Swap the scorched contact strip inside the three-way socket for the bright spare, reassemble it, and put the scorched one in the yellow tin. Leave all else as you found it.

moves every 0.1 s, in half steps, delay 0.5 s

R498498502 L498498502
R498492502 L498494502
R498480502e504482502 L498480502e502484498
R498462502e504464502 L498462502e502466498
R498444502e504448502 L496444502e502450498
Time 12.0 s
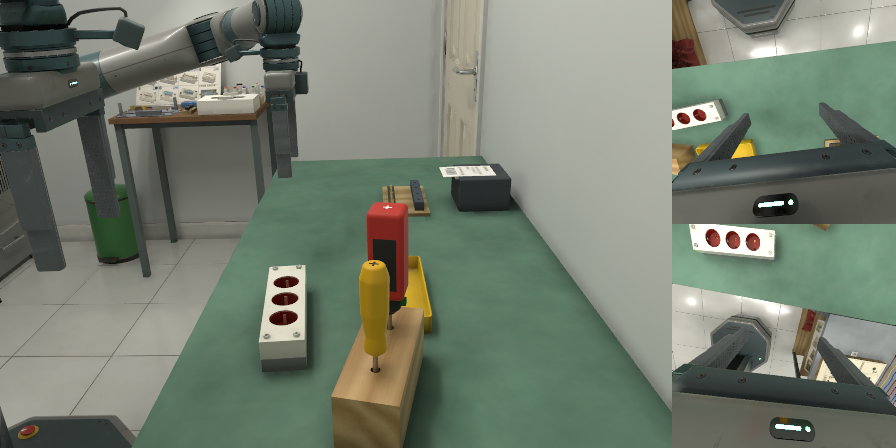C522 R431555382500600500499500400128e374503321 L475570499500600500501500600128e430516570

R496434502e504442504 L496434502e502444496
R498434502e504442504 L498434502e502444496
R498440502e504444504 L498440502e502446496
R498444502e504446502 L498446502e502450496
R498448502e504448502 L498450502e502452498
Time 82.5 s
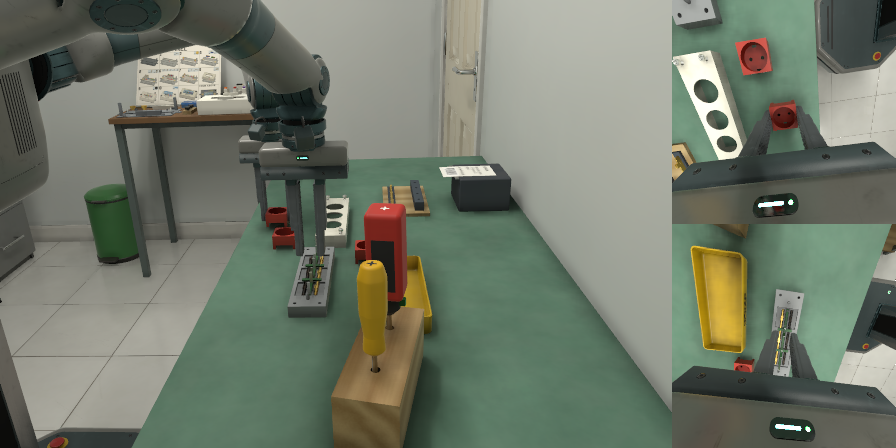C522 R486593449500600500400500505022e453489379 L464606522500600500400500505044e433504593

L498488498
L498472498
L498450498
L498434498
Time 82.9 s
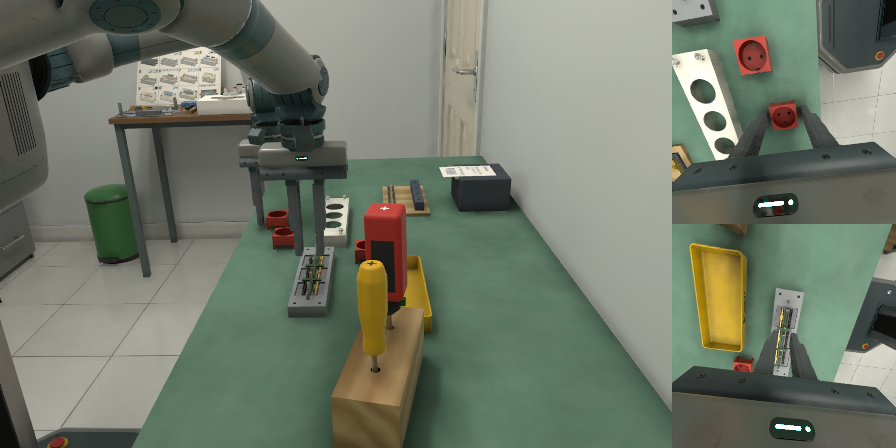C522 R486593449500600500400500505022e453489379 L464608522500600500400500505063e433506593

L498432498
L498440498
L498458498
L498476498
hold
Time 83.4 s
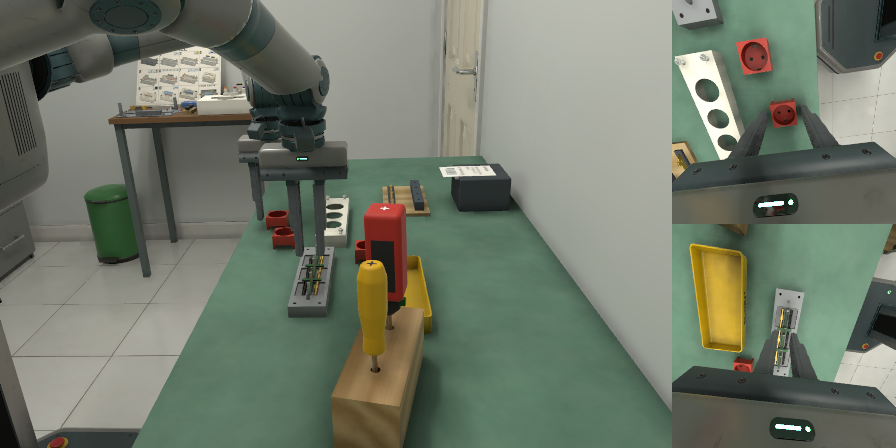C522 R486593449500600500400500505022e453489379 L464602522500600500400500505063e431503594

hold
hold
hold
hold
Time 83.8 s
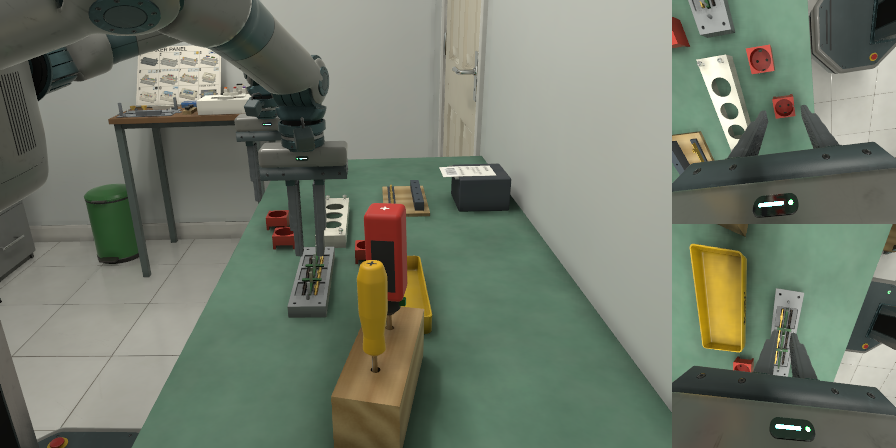C522 R486593449500600500400500505022e453489379 L464594522501600500400501505063e430500595

R498498496 L498498496
R498498494
L498496496
L498496496
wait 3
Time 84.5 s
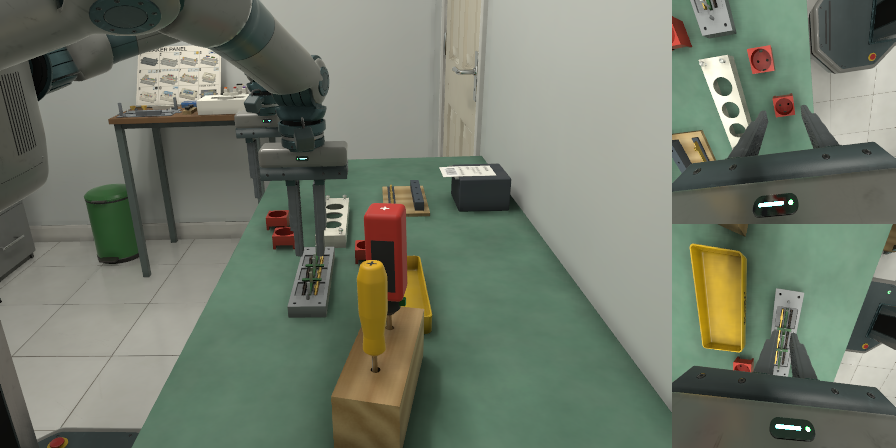C522 R486593449500600500400500505022e453489378 L464593522500600500400500505063e430499595

hold
hold
hold
hold
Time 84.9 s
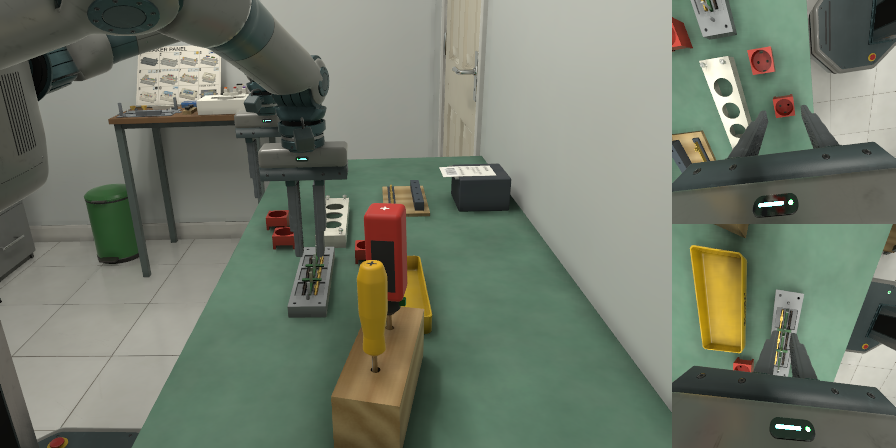C522 R486593448500600500400500505022e453489378 L464592521500600500400500505063e430499595

hold
R496514498
R496528500e507514514
R496542498e509520514
R498542498498502498500e511528514
R498536498e510530510
R498528498e508526508
R500516498e504514504
Re502508504
hold
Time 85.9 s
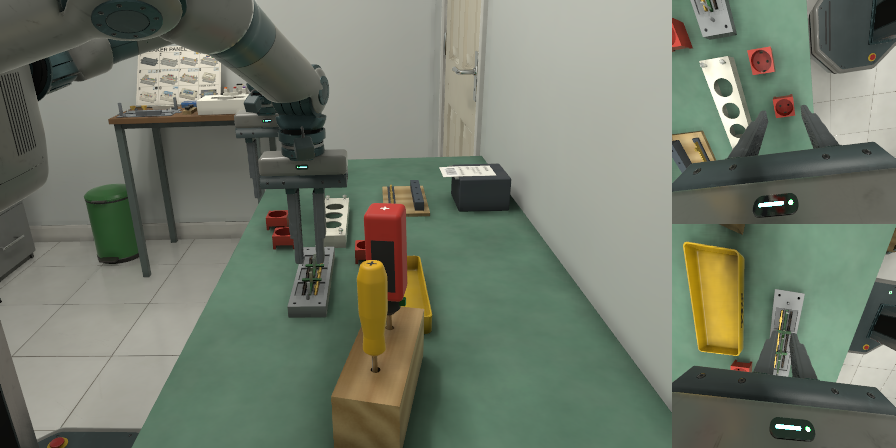C522 R486597448500600500400500505022e453490379 L464592521500600500400500505063e430499595

hold
hold
R498498498502498500478
hold
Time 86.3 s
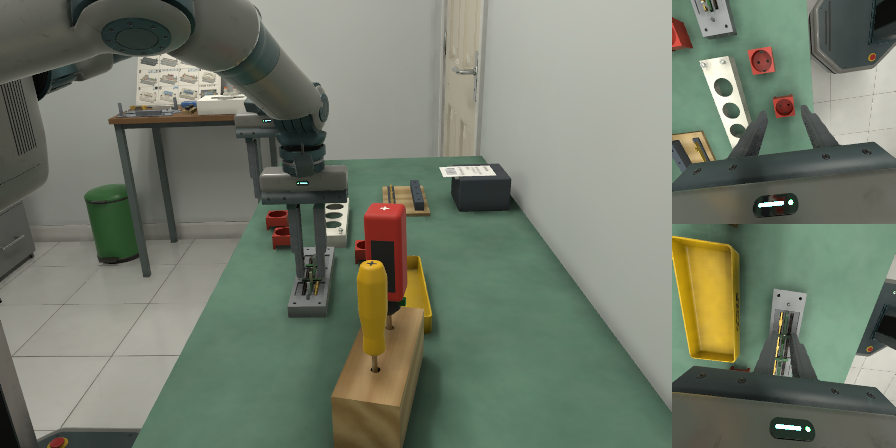C522 R486603448500600499400500506022e454494381 L464592521500600500400500505063e430499595

hold
R498500498500500500500
R498498498
R498486498
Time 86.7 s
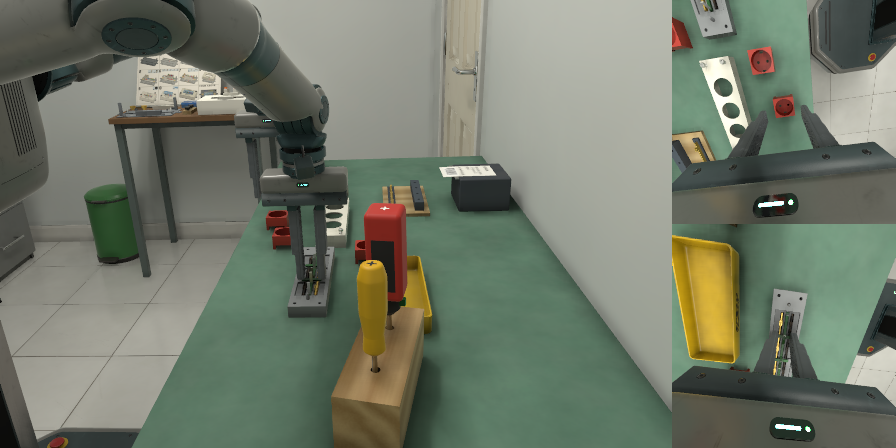C522 R486603448500600499400501506022e454494381 L464592521500600500400500505063e430499595

R498472498
R498450498
R494438494 L498498494
R477438475 L503498476e521494477
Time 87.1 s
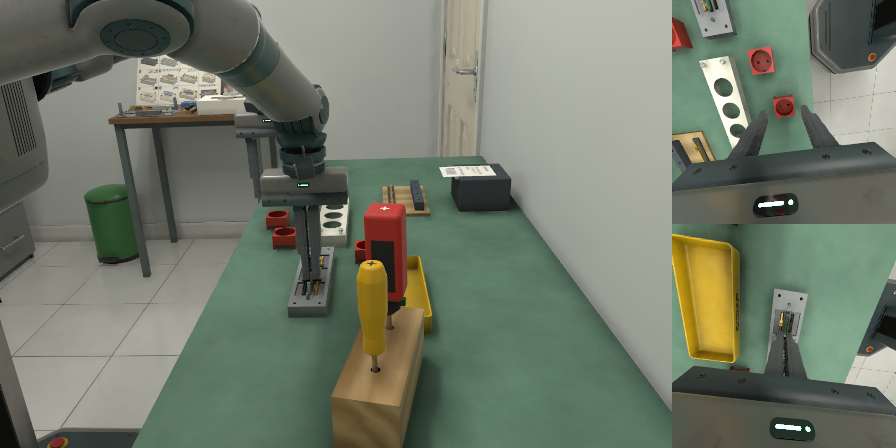C522 R486603448500600500400500505004e454494380 L464592521500600500400500505063e430499595

R458448454 L512498451e538488458
R439466429 L520498417
R426482413e462468418 L527498393500500500460
R418492405e458474412 L533498374500500500460
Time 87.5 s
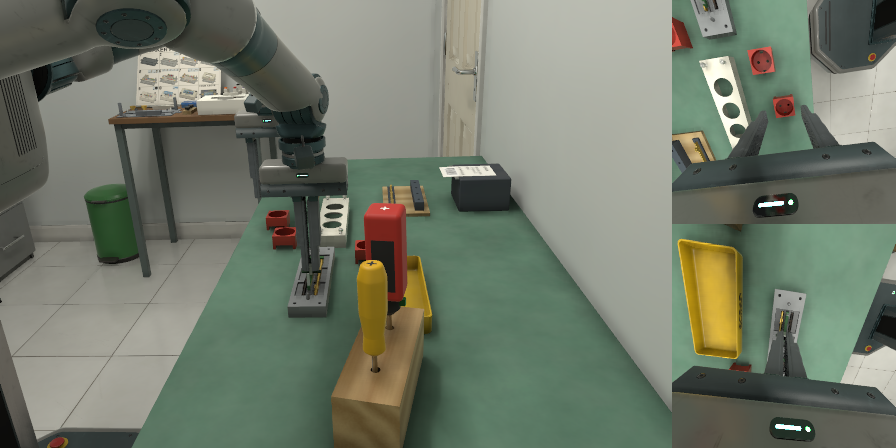C522 R486597448501600500400501505004e454492380 L464592521500600500400500505063e430499595

R416494404e454480410 L534498368500500500460
R414496404e450486406 L534498366498500500487
R416496404e446494404 L534496364
R420496409e446516398 L534498366
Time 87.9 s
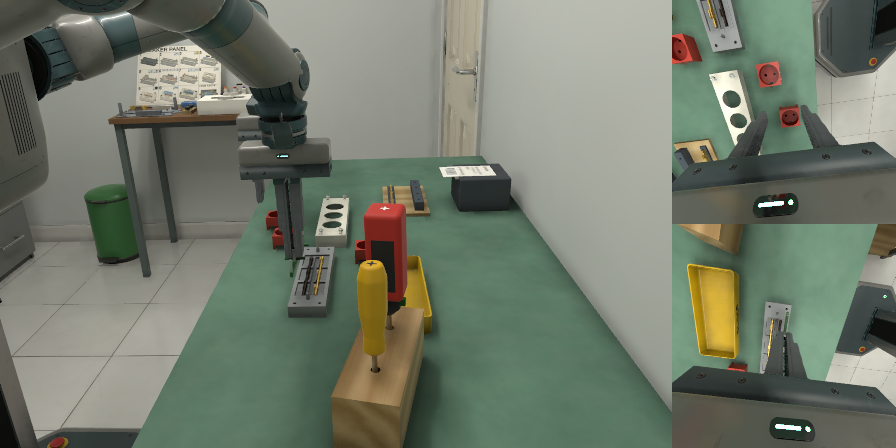C522 R479589440501600500400501505004e449484371 L467592512500600500400500505063e436498589

R426496417e446526400 L536496366
R439496433 L535498372500500498500
R454498450 L531498381
R473498473 L524498403
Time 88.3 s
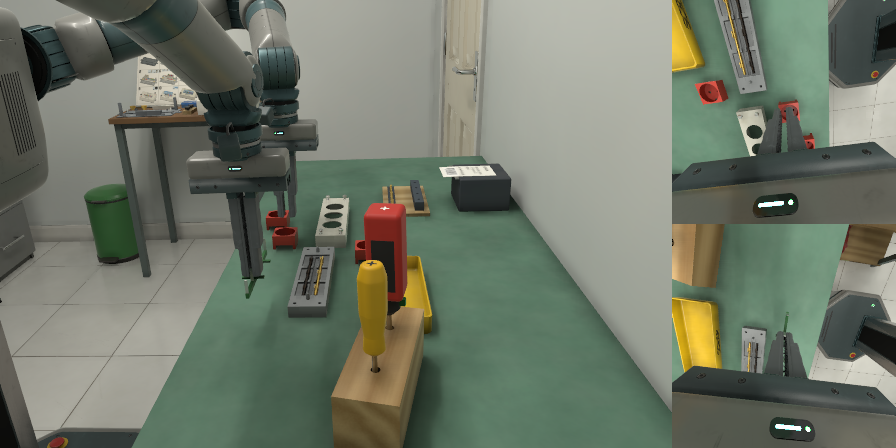C522 R465589423501600500400501505004e441480355 L473592490499600500400499505009e449496569

R487498489 L519498429
L510498460
hold
hold
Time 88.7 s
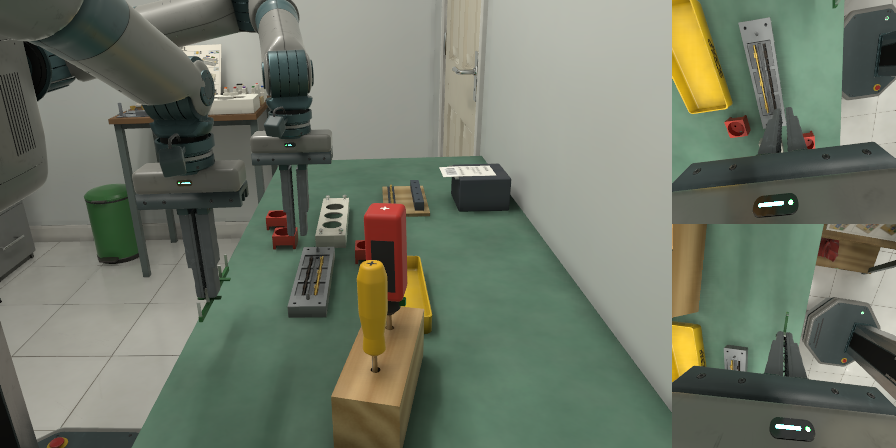C522 R452588408501600501400501505004e430482335 L481592464499600500400499504009e460498542

hold
hold
hold
hold
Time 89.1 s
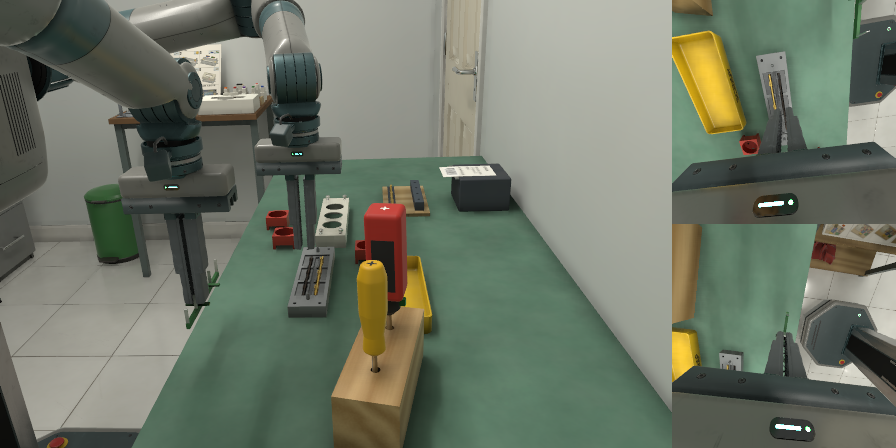C522 R451588406500600500400500505004e429482334 L484592455500600500400500504009e461499533

hold
R498498504 L498498506
hold
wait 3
R498498502
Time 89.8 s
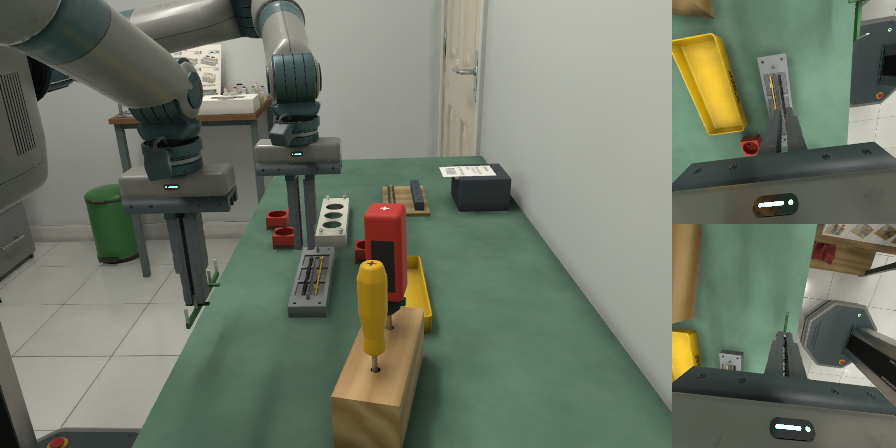C522 R451588406500600500400500505004e429482334 L484592454500600500400500505009e462499533

hold
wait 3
L500516502e502508496
L500534502e504518494
L500550502500502500500
